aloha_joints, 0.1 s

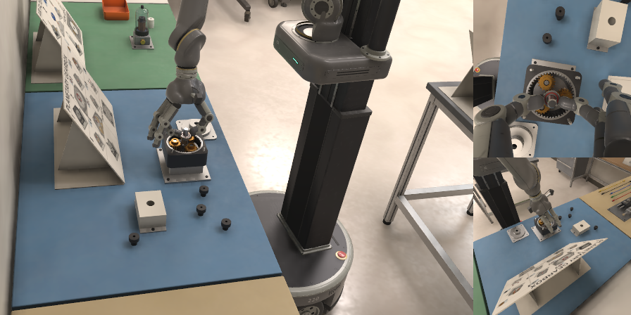R joints 31 49 40 123 -51 23 36, 499 108 114, 4 26 -96, 100 -1 4, 24, tips 0 -25 158, 30 95 176, 0 22 160, -30 95 176. Torso joints 884. Base. Camera 960 1364 1044, -37 -72 -59, -92 37 12
[0.541, 0.848, 0.702, 2.154, -0.892, 0.396, 0.621, 0.15, 0.000, -0.025, 0.158, 0.030, 0.095, 0.176, 0.000, 0.022, 0.160, -0.030, 0.095, 0.176, 0.884, 0.000, 0.000, 0.000]

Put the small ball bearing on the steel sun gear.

[0.528, 0.856, 0.685, 2.151, -0.897, 0.381, 0.631, 0.06, 0.000, -0.016, 0.154, 0.030, 0.095, 0.177, 0.000, 0.008, 0.154, -0.030, 0.095, 0.176, 0.884, 0.000, 0.000, 0.000]
